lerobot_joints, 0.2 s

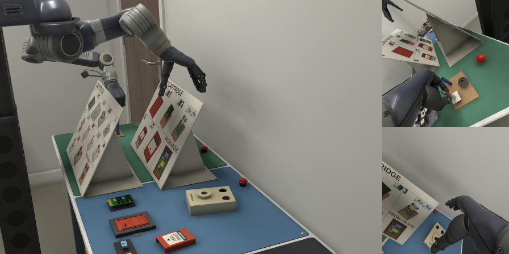R joints -28 96 77 124 -65 -100 -92, 392 -331 322, 0 0 -100, 100 0 0, 96, tips 15 -12 123, 21 106 124, 4 106 125, -13 107 122, -28 104 102. L joints 95 65 -110 97 100 -73 -92, 308 302 74, 0 -1 -100, 0 100 -1, 0, tips 15 -36 124, 16 -56 125, 6 -44 68, -10 -40 60, -22 -40 54. Torso joints 652. Base. Camera -41 -1546 666, 33 88 -34, 93 -37 -4
{"right_j1.pos": -27.7, "right_j2.pos": 95.6, "right_j3.pos": 77.3, "right_j4.pos": 124.0, "right_j5.pos": -64.6, "right_j6.pos": -100.4, "right_j7.pos": -91.7, "right_grip.pos": 100, "right_thumb_x.pos": 15.0, "right_thumb_y.pos": -12.1, "right_thumb_z.pos": 123.1, "right_index_x.pos": 21.1, "right_index_y.pos": 105.7, "right_index_z.pos": 124.2, "right_middle_x.pos": 4.0, "right_middle_y.pos": 106.3, "right_middle_z.pos": 125.3, "right_ring_x.pos": -12.5, "right_ring_y.pos": 106.7, "right_ring_z.pos": 121.6, "right_little_x.pos": -28.1, "right_little_y.pos": 104.4, "right_little_z.pos": 102.2, "left_j1.pos": 95.5, "left_j2.pos": 64.6, "left_j3.pos": -109.7, "left_j4.pos": 96.7, "left_j5.pos": 100.2, "left_j6.pos": -72.6, "left_j7.pos": -91.5, "left_grip.pos": 0, "left_thumb_x.pos": 15.1, "left_thumb_y.pos": -36.2, "left_thumb_z.pos": 123.9, "left_index_x.pos": 16.1, "left_index_y.pos": -56.0, "left_index_z.pos": 125.0, "left_middle_x.pos": 6.4, "left_middle_y.pos": -43.9, "left_middle_z.pos": 68.1, "left_ring_x.pos": -10.0, "left_ring_y.pos": -40.2, "left_ring_z.pos": 60.1, "left_little_x.pos": -21.5, "left_little_y.pos": -40.3, "left_little_z.pos": 54.4, "t1.pos": 652.1, "forward.pos": 0.0, "left.pos": 0.0, "turn_left.pos": 0.0}

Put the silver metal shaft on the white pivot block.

{"right_j1.pos": -27.7, "right_j2.pos": 95.6, "right_j3.pos": 77.3, "right_j4.pos": 124.0, "right_j5.pos": -64.5, "right_j6.pos": -100.4, "right_j7.pos": -91.8, "right_grip.pos": 100, "right_thumb_x.pos": 14.9, "right_thumb_y.pos": -12.0, "right_thumb_z.pos": 123.1, "right_index_x.pos": 21.1, "right_index_y.pos": 105.6, "right_index_z.pos": 124.3, "right_middle_x.pos": 3.9, "right_middle_y.pos": 106.3, "right_middle_z.pos": 125.3, "right_ring_x.pos": -12.6, "right_ring_y.pos": 106.7, "right_ring_z.pos": 121.6, "right_little_x.pos": -28.2, "right_little_y.pos": 104.3, "right_little_z.pos": 102.2, "left_j1.pos": 95.5, "left_j2.pos": 65.9, "left_j3.pos": -107.9, "left_j4.pos": 98.6, "left_j5.pos": 101.2, "left_j6.pos": -73.9, "left_j7.pos": -89.8, "left_grip.pos": 0, "left_thumb_x.pos": 15.9, "left_thumb_y.pos": -42.1, "left_thumb_z.pos": 122.3, "left_index_x.pos": 16.8, "left_index_y.pos": -50.2, "left_index_z.pos": 123.0, "left_middle_x.pos": 6.4, "left_middle_y.pos": -43.9, "left_middle_z.pos": 65.8, "left_ring_x.pos": -10.0, "left_ring_y.pos": -41.2, "left_ring_z.pos": 57.8, "left_little_x.pos": -20.4, "left_little_y.pos": -40.7, "left_little_z.pos": 52.9, "t1.pos": 652.1, "forward.pos": 0.0, "left.pos": 0.1, "turn_left.pos": 0.0}
